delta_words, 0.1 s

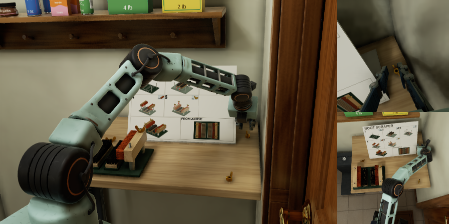R 270 534 1256, 22 72 66, 95 0 -32, 28. Base. Camera 1414, -2 35 94, 100 5 0

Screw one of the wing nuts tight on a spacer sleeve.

R right 6 down 19 away 4 tipaway 0 B500500500
